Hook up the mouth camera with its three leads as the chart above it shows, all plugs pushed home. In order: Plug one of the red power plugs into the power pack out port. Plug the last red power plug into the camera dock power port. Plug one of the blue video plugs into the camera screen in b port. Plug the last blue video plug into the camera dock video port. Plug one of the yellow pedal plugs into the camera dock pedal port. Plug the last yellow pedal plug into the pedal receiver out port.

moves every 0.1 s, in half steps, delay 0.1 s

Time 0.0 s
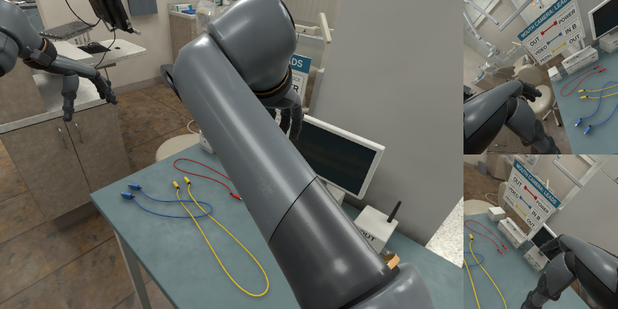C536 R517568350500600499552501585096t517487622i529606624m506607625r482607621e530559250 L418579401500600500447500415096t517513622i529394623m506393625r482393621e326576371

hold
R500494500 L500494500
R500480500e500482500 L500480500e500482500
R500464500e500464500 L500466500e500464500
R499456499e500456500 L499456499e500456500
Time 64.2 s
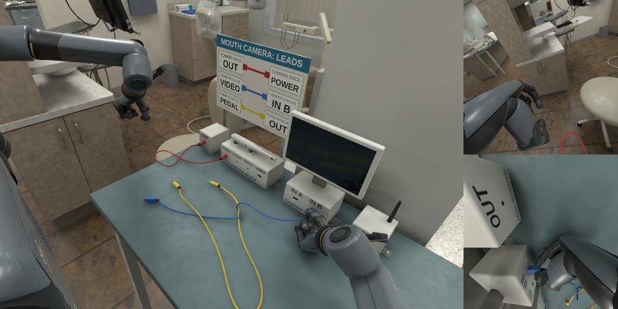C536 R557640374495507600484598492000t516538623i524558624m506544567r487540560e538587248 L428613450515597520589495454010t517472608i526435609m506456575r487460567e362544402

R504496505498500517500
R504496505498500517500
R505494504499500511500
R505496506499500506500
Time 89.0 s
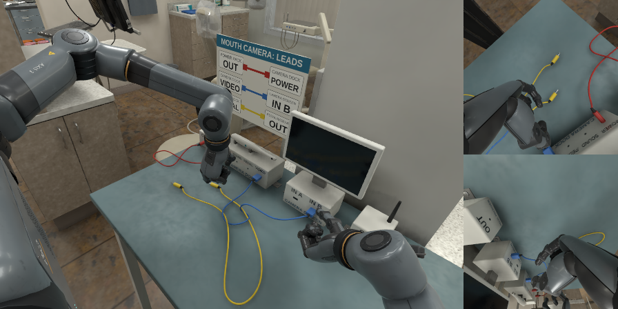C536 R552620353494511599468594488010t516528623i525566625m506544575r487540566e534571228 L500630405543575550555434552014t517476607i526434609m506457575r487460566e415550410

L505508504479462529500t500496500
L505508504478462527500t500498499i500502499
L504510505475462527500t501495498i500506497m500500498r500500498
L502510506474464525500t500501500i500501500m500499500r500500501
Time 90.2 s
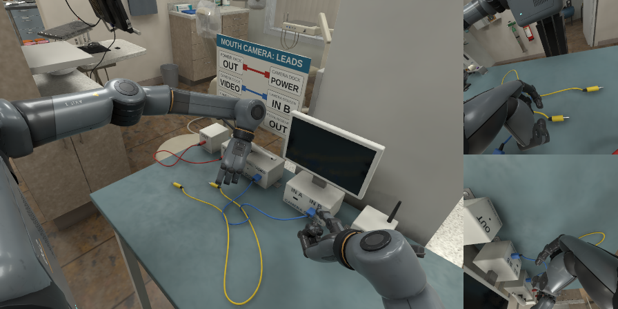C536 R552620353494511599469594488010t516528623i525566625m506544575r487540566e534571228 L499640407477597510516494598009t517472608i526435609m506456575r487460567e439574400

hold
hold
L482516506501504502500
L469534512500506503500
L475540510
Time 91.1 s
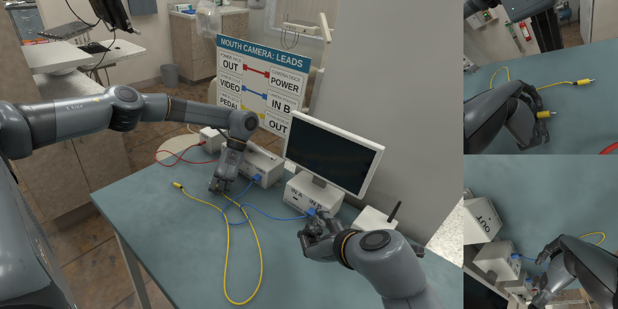C536 R552620353494511599468594488010t516528623i525566625m506544575r487540566e534571228 L494650409475596509518495598009t517472608i526435609m506456575r487460567e437579400

hold
hold
hold
Lt500495500i500504500
hold
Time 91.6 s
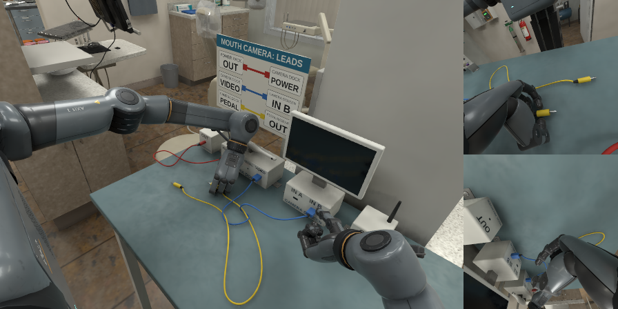C536 R552620353494511599469594488010t516528623i525566625m506544575r487540566e534571228 L494651409476597510518495598009t518472607i526436609m506456575r487460567e438579400

Li500504500
L498502501i500504501
Li499504501
Lt499499501i499504501
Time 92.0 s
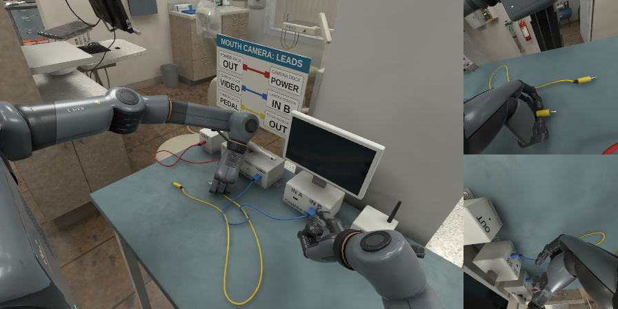C536 R552620353494511599469594488010t516528623i525566625m506544575r487540566e534571228 L494651409476597510518495598002t518467607i525440608m506456575r487460567e438579400

Lt500502500i500501500
Lt501496498i500504497m500500499r500500499
Lt501490495i499509494m500500497r500500497
Lt502486493i499512492
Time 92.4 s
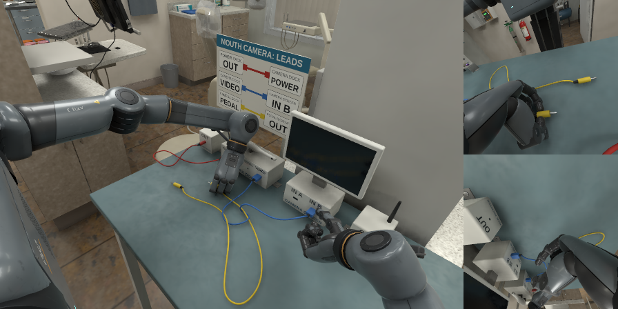C536 R552620353494511599469594488010t516528623i525566625m506544575r487540566e534571228 L494651409476597510518495598001t518467607i525443609m506456575r487460567e438579400

Lm500500497r500500497
Lt502488496i499511495m500500497r500500497
Lt502493498i500506498m500500497r500500497
Lt502495499i500505499m500500497r500500497
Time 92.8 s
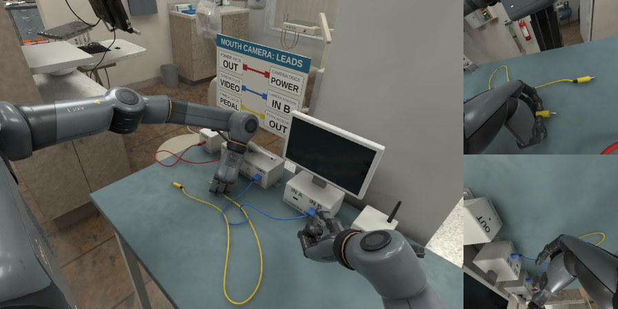C536 R552620353494511599468594488010t516528623i525566625m506544575r487540566e534571228 L494651409476596510518495598000t517465606i525444607m506456571r487460563e438579400

Lt502494498i499506497m500500497r500500497
L500494500t502491496i499509495m500500497
L500486500t502489495i499510494m500500497r500499498
L500474500500502500500t502490496i499509495m500500497r500499498
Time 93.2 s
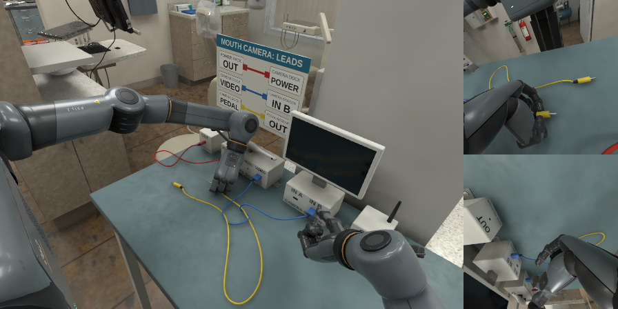C536 R552620353494511599468594488010t516528623i525566625m506544575r487540566e534571228 L494651409476596510518495598000t517465607i525444608m506456567r487460559e437579400

L503462498500506500500t502495498i499505497m500500497
L508464497502514499500m500499498r500499499
L509476495503526498500
L512486493503540498500r500499499
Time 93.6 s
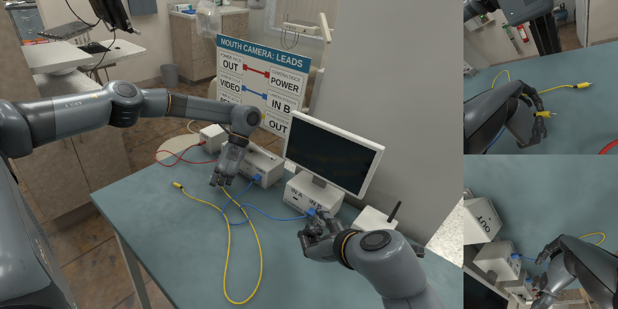C536 R552620353494511599469594488010t516528623i525566625m506544575r487540566e534571228 L495644409477597511523494597000t516465607i525444608m506456564r487458557e437575401

L512490493503548498500
L512492493505550496500
L511496494504552495500
L509498495502552496500
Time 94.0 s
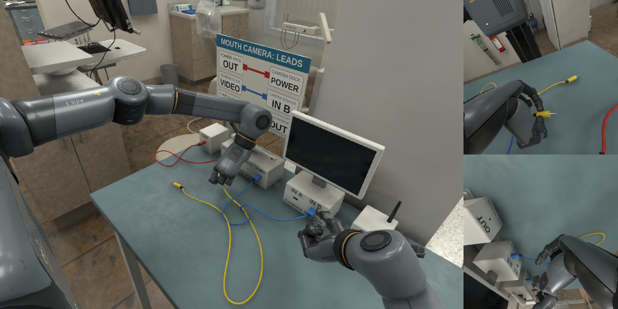C536 R552620353494511599468594488010t516528623i525566625m506544575r487540566e534571228 L498642408485597521554491583000t517465607i525444608m506455563r486457556e442571398

L509500495501552494500
L510500497501552494500
L509500498501552494500t502494497
L509500498501552494500
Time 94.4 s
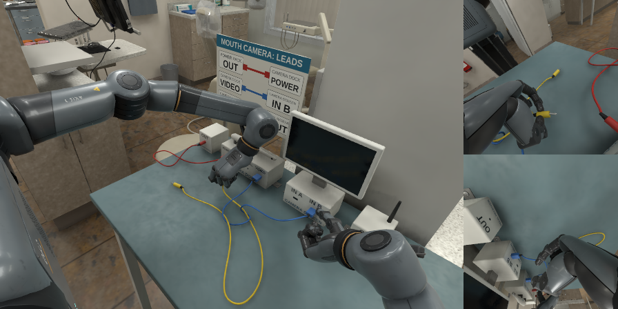C536 R552620353494511599468594488010t516528623i525566625m506544575r487540566e534571228 L500642407498597525582488555000t517465607i525444608m506455563r486457556e444567397

L510500500501550494500
L511498501499552493500
L510500503498552494500
L509500505496552495500t502493497i499507496
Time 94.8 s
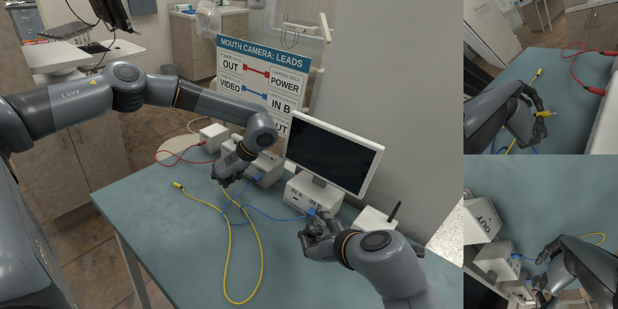C536 R552620353494511599468594488010t516528623i525566625m506544575r487540566e534571228 L503642407513597522597483519000t517465607i525444608m506455563r486457556e442563398

L512498509496552495500t503491496i500508495
L511500511499548496500t503490495i499509494
L511500514499540496500t502491496i499508495
L515498516498528497500t502495498i500505498
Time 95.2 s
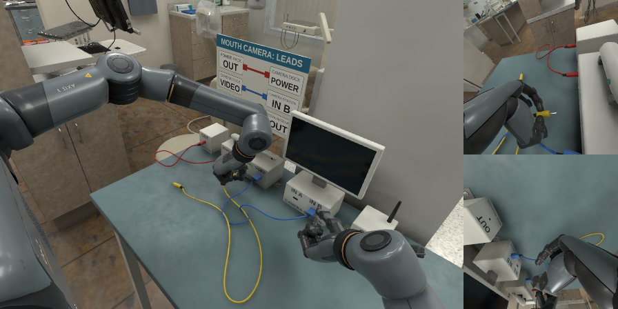C536 R552620353494511599468594488010t516528623i525566625m506544575r487540566e534571228 L506642409523597513596480481000t517465607i525444608m506455563r486457556e440559399

L519498521499514498500
L516500518500506500500
Li500505497
hold
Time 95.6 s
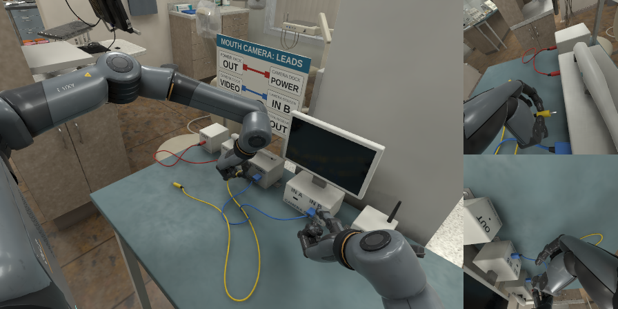C536 R552620353494511599468594488010t516528623i525566625m506544575r487540566e534571228 L509642412526596508592478468000t518465607i525444609m506455563r486457556e440559399

hold
hold
hold
hold
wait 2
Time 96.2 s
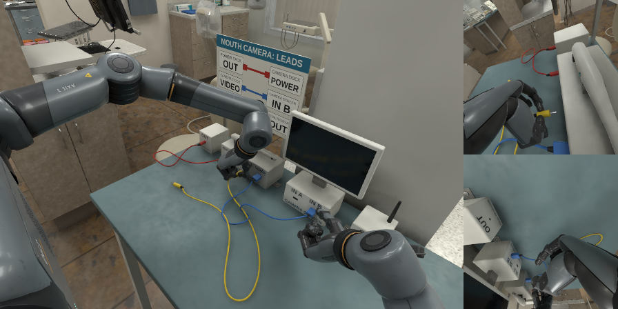C536 R552620353494511599468594488010t516528623i525566625m506544575r487540566e534571228 L510642412526596508592478468000t518465607i525444609m506455563r486457556e440559399

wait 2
L504502505501508502500
L508504507502516503500
L510502510501514502500
L511500511501508502500
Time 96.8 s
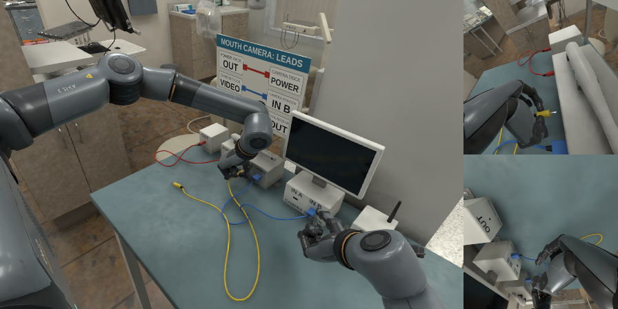C536 R552620353494511599468594488010t516528623i525566625m506544575r487540566e534571228 L511643413525597507590480462000t518465607i525444609m506455563r486457556e441559398

L510500510
L509500508
L506500508
L505500506
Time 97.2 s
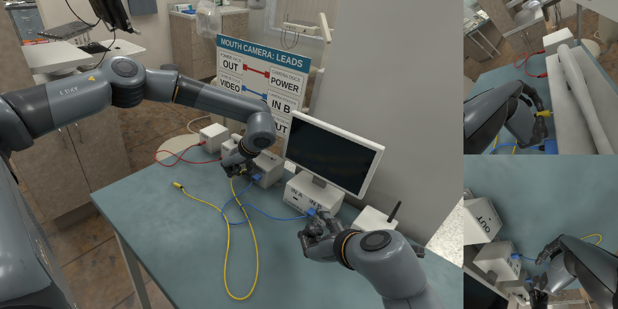C536 R552620353494511599468594488010t516528623i525566625m506544575r487540566e534571228 L513643416524597507589481459000t518465607i525444609m506455563r486457556e443560397

hold
Lt502493497i499507496
Lt502491496i499508495
Lt502490495i499510494
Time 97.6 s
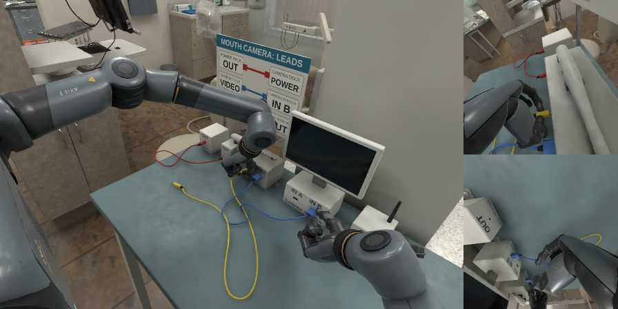C536 R552620353494511599469594488010t516528623i525566625m506544575r487540566e534571228 L513643416524597507589481459000t517465607i525444609m506455563r486457556e443561397

Lt503487494i499513492
Lt505482490i499517488
hold
Lt505480489i499519487
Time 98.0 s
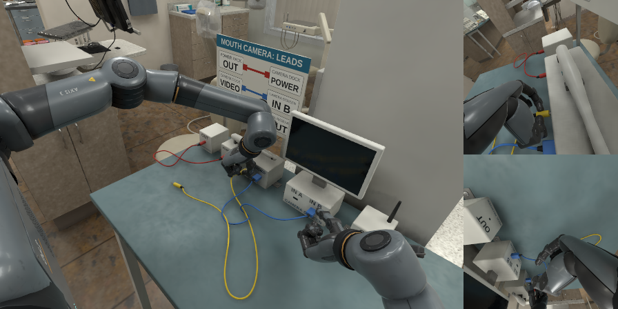C536 R552620353494511599469594488010t516528623i525566625m506544575r487540566e534571228 L513643416524597507589481459000t517465607i525444608m506455563r486457556e443561397

L502500503
L505498504
L508498504500498500500
L511500507500496500500
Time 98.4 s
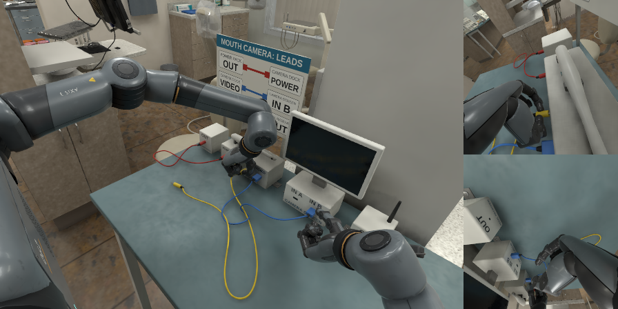C536 R552620353494511599469594488010t516528623i525566625m506544575r487540566e534571228 L514643416524597507589481459000t516464607i525444609m506455563r486457556e444561397

L513502507499494498500
L513500507500494500500
L513496510500496500500
L513496510498496501500
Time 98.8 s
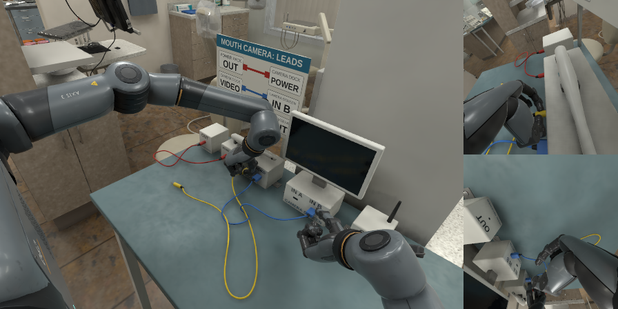C536 R552620353494511599469594488010t516528623i525566625m506544575r487540566e534571228 L515643417524597508591481463000t515463607i525444609m506455563r486457556e446563395

L515496509500496500500
L515498509500496500500
L516500511499494498500
L516502508500494500500t507483490
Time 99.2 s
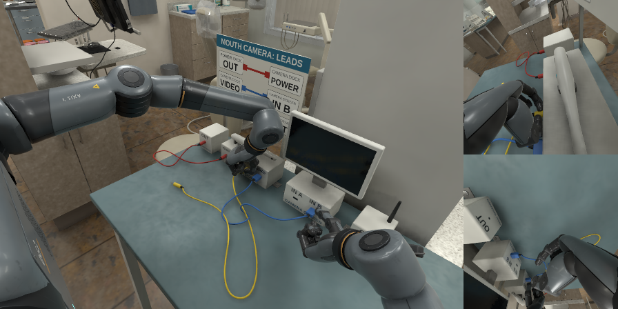C536 R552620353494511599469594488010t516528623i525566625m506544575r487540566e534571228 L516642418523597508592481467000t514462606i525444609m506455563r486457556e447564393

L515502506500496500500
L516500508500496500500
L516498508
R506504501 L515498509502506499500
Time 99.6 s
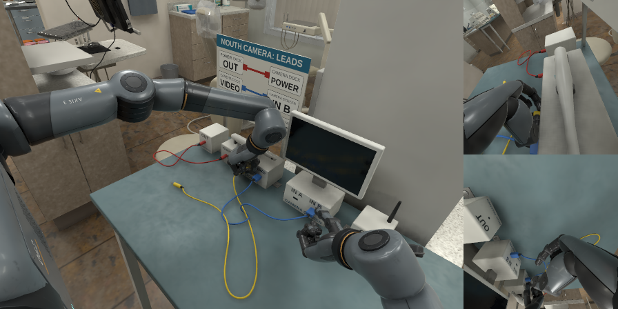C536 R551620353494511599469594488010t516528623i525566625m506544575r487540566e534571228 L517642419522597508594482471000t512461606i525444609m506455563r486457556e449566391

L512500509500512497500
L506500505500512497500
L504500502502508499500
R502504503 L500500500502506499500
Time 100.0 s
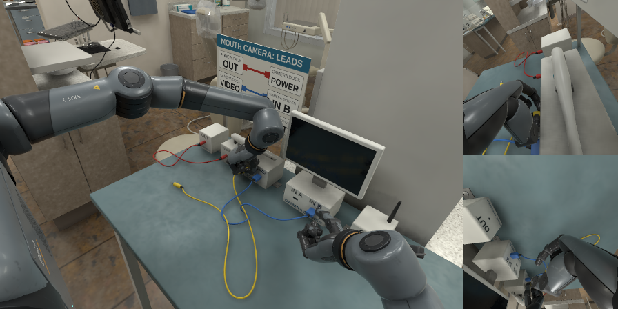C536 R552620352494511599469594488010t516528623i525566625m506544575r487540566e534570227 L517642419524597507592480465000t512461606i525444609m506455563r486457556e448565393

L498500497500506500500
R501500502 L498500497
L499500496500502500500
L499500498
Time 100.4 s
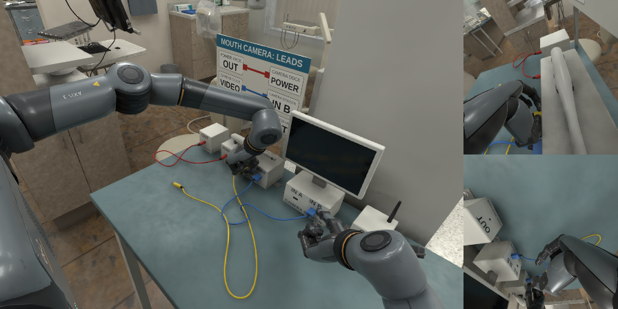C536 R552620353494511599468594488010t516528623i525566625m506544575r487540566e534571227 L516642419524597507590480462000t513461606i525444609m506455563r486457556e446563395

hold
R498500501
R498500501t500496501i500506501
Rt500484502i502519502
Rt500470501i503531500
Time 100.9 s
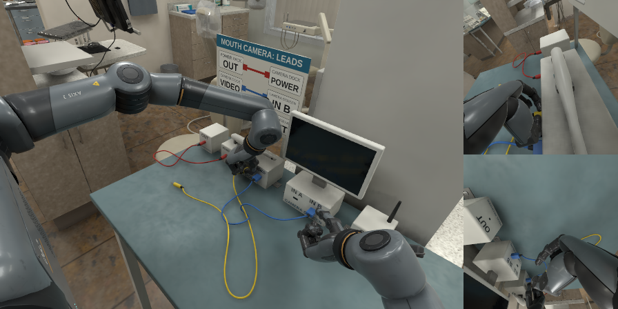C536 R552620353494511599468594488011t516527624i525567626m506544575r487540566e534571228 L516642419524597507590480462000t513462606i525444609m506455563r486457556e446563395

R500498497t500465498i503532497 L500500497
Rt501474496i502522496
hold
hold
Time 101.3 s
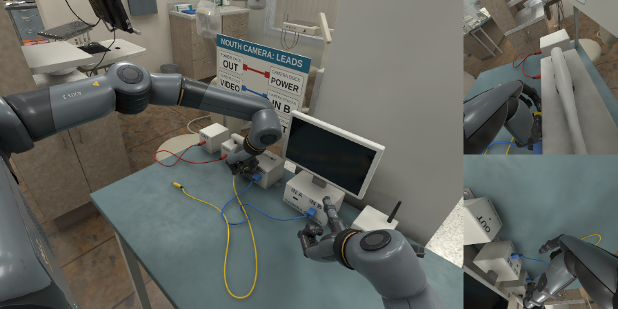C536 R552620353494511599469594488059t516495624i528599625m506544575r487540566e534571228 L516642419524597507590480462000t513462606i525444609m506455563r486457556e446563395

hold
hold
hold
hold
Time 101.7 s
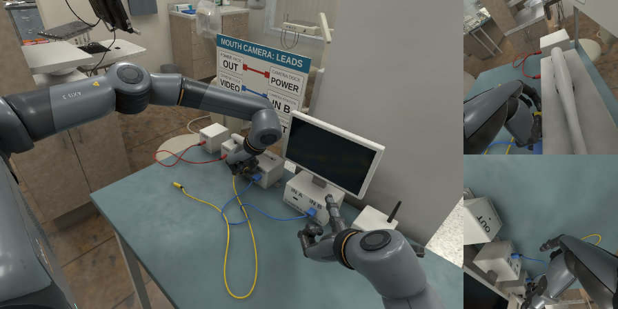C536 R552620353494511599468594488070t517488622i529605623m506544575r487540566e534571228 L516642419524597507590480462000t513462606i525444609m506455563r486457556e446563395

Lt506483489
hold
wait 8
R474504515497496500500t500510502i499492502 Lt505487493i499514491
R448508530493490498500t500515502i499486502 Lt502495498i500505497
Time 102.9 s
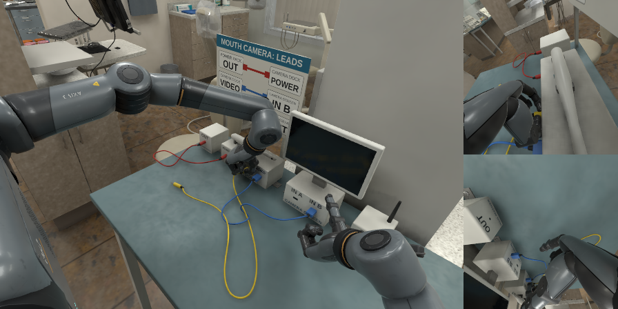C536 R552620353494511599469594487070t517487622i529605623m506544575r487540566e534571228 L516643419524597507590480462000t513462606i525444609m506455563r486457556e446563395

R439508539488480494500t500517498i499484499 Lt500501500i500499500
R438506541484470492500t500513493i499488495 L499498496t500501500
R442506540479464489500t500512486i499490489 L494486495t500502500i500499500
R447506539476460486500t500511487i499489486 L486472495t500502500i500498500
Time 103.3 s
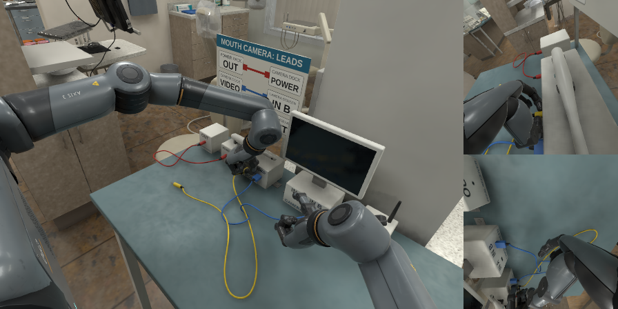C536 R537622362477521595477593473041t517507619i527586622m506544575r487540567e538572236 L516642418524597507590480462000t512463607i525442610m506455563r486457556e446563395

R450502536475458484500t500511491i499490489 L468460502t501506500i501494499m500500502r500501502
R453502534478456482500t500511496i499490494 L446454512t503507500i501493499m500501506r500501505
R456502534478456479500t500510499i499490499 L420458527t503506501m500502507r500503506e431448541
R457502533480456478500t500505500i500497500 L402466540501502502500t503504501i500498500m500501507r500502506
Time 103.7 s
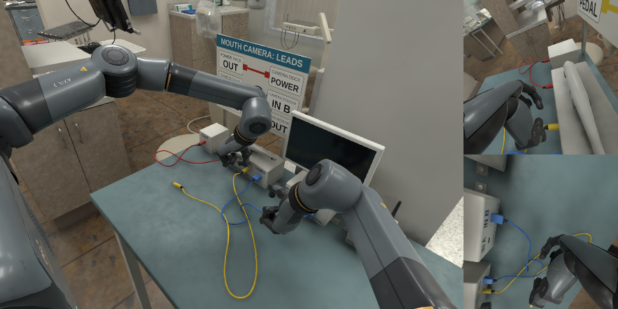C536 R527624368455539580498589455023t517519608i526574609m506544575r487540567e542571254 L509635419525597508590480462005t513468606i525437609m506456565r487458558e438555400

R459502532483456475500t500502499i500497499m500500499r500500499 L394472546502502503500m500500506r500501505
R460502531486458475500t500496500i500498500m500501500r500500501 L394474546504502505500r500499504
R460502531488458474500t499500500i500495500e487472575 L394474546505502506500t501500500
R459502529491456472500t500502500m500500501r500500501 L393476548506502508500
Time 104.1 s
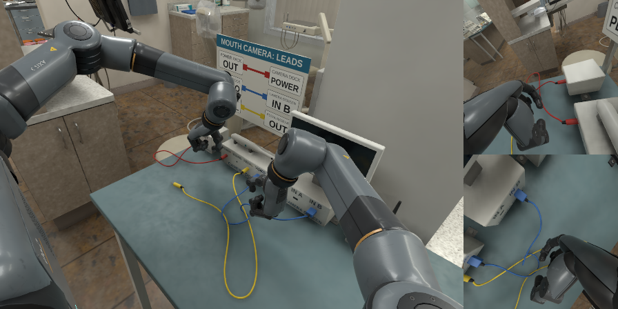C536 R517625375439560553534579449016t517523607i526568609m506544574r487540567e541568272 L484627429523597510590482460009t516472607i526435609m506457574r487460565e418546408

R459502529492458471500t500504500 L394476546508502507500m500500501r500500501
R459502529495458471500t500503500 L393476548508502507500
R459502529498456471500t501505498i500494497m500500498r500500498 L394476546508504507500
R460504526501456472500t500501500i500499500m500500499r500500499 L393476545506502508500
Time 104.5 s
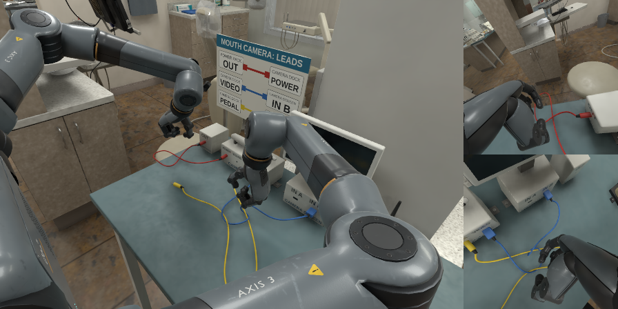C536 R508627381441575529565566463011t517527608i526565609m506544575r487540567e537563288 L461622440520597515589488457009t517472607i526435609m506456575r487460567e397541410

R458504525502458470500t500501499i500498499 L394474546506502505500e408492483
R457502526505458471500t499499501i500503502m500500501r500500501 L394476546506502505500e410492476
R455502527509456473500i500502501 L397476544505502504500e412504472
R455504527509456473500t500500501 L402478543504500505500
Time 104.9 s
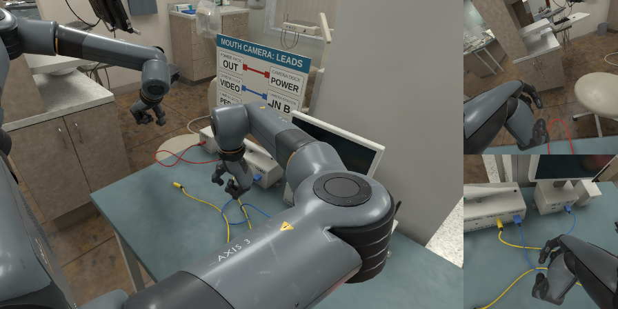C536 R499628386452587513586550490009t517528607i525563608m506544575r487540567e531558299 L437616450517597519589494454009t517472607i526435609m506456575r487460567e375539406

R454504528512458473500 L417482536502500503500
R451506528514458476500 L438486528
R449506529517458477500 L467490516
R448506530518458478500
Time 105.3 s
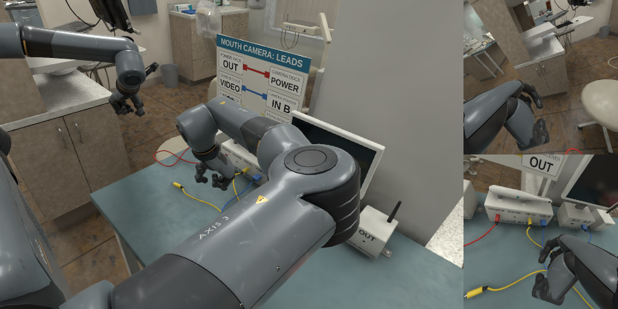C536 R489630392466594507592531524009t517528608i526564609m506544575r487540567e526555306 L421613458516597520589495454009t517472607i526435609m506456575r487460567e360542400

R442508532521458481500 L502500499
R436510535521460484500
R435514537517468487500
R437524536514476489500
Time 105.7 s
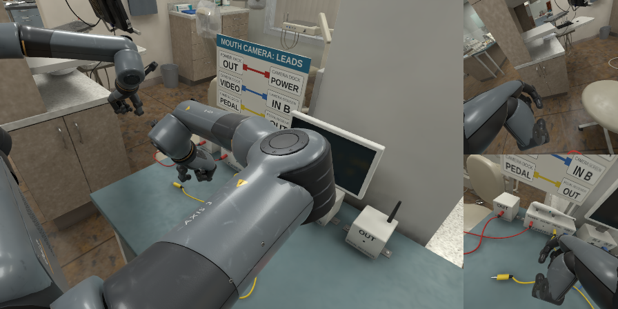C536 R476632399477596513582513555009t517528608i526564609m506544575r487540567e520553312 L421613458516597520589495454009t517472607i526435609m506456575r487460567e359542399

R454538525511484494500
R477544513
R494530505
R500510500 L502498499
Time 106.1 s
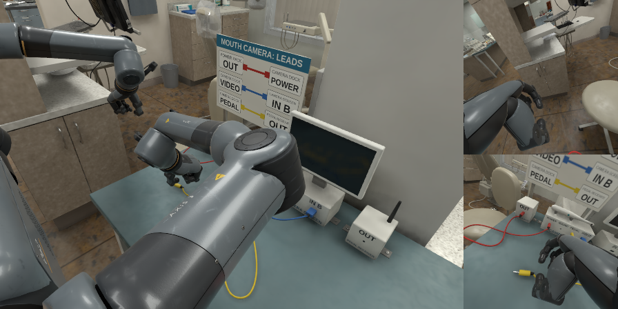C536 R467640404479596516577506564009t517528608i526564609m506544575r487540567e514557319 L421613458515597520589495454009t517472607i526435609m506456575r487460567e359542399

hold
hold
hold
hold
R491518512500498500500
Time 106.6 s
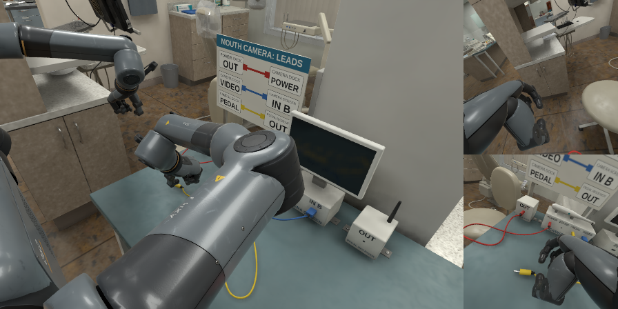C536 R467640404479596516577506563009t517528608i526564609m506544575r487540567e513558319 L421613458516597520589495454009t517472607i526435609m506456575r487460567e359542399

R482536522
R483542518499500498500
R493538508
R498530501
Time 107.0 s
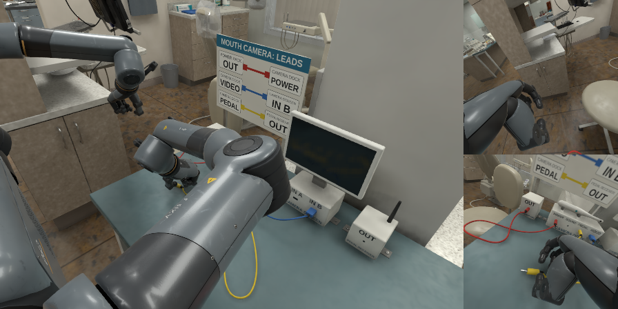C536 R465646408479597515577507564009t517528608i526564609m506544575r487540567e509563322 L421613458515597520589495454009t517472607i526435609m506456575r487460567e359542399

R502520499
R500512497
hold
hold
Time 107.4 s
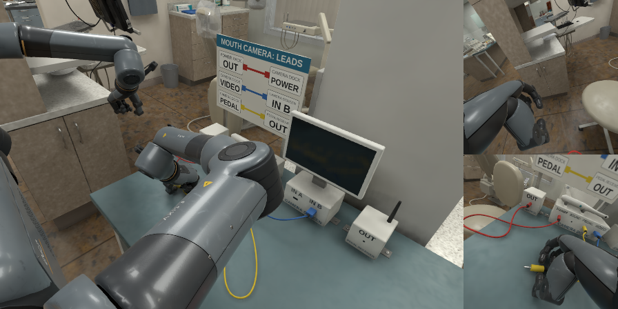C536 R464651408479597516577506564009t518528607i526564609m506544575r487540567e508565323 L421612458515597520589495454009t517472607i526435609m506456575r487460567e359542399

hold
R500504500t500502500i500498500
Rt500505500i500495500
hold
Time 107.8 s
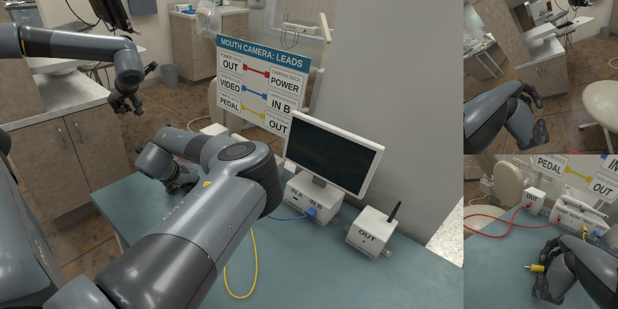C536 R464651408479597516577506564009t518529607i526564609m506544575r487540567e508565323 L421613458516597520589495454009t517472607i526435609m506456575r487460567e359542399

Ri500496500
Ri500496501
Ri499496501
Rt499497500i500501500
